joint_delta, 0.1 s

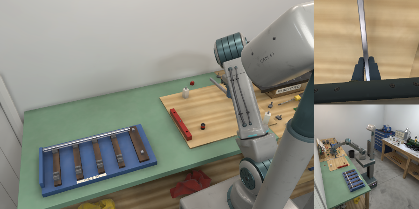R joints 2 42 -39 92 30 57 -52, 550 -259 73, 0 0 -100, 4 -100 0, 10. Torso joints 508. Camera -251 472 846, 72 -30 -63, -40 -92 -1

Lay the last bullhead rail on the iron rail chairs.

R431445483557477494486490 T499
